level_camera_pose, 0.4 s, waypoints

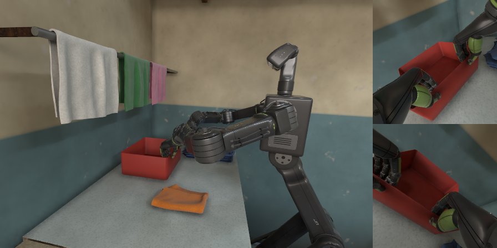R -38 376 1080, -6 100 -2, -98 -6 20, 0, tips 15 38 124, 22 51 125, 4 52 125, -13 51 122, -28 52 109. L -67 376 935, 5 95 30, 83 13 -55, 0, tips 16 -39 124, 21 -55 125, 5 -49 124, -13 -47 122, -28 -49 109. Base. Camera 487, 1 21 98, 100 -4 0
R490594520494600498402494520000t500500500i500500500m500500500r500500500l500500500 L483594484505595530583513445000t500500500i500500500m500500500r500500500l500500500 B500500500

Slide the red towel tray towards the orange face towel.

R516594515494600498402495520000t504520492i499494498m500497499r501496498l502498499 L509594479505595530583513445000t501483493i499514494m500504498 B499500500
